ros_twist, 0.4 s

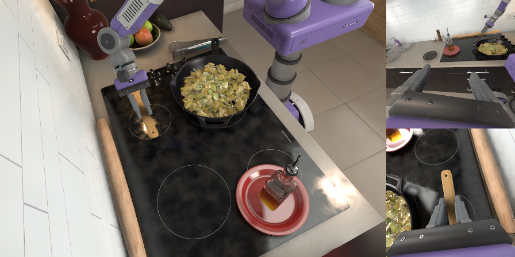R 172 -726 93, 58 0 -81, 0 -100 0, 23. L 434 78 323, 18 -91 -38, -94 -5 -33, 94. Camera 656 -731 670, -52 17 -84, 40 91 -7

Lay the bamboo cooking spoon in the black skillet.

right_twist: {linear: {x: 0.046, y: 0.196, z: 0.059}, angular: {x: -0.01, y: -0.08, z: 0.01}}
right_gripper: {position: 0.000}
left_twist: {linear: {x: 0.000, y: 0.000, z: 0.000}, angular: {x: 0.00, y: 0.00, z: 0.00}}
left_gripper: {position: 0.094}
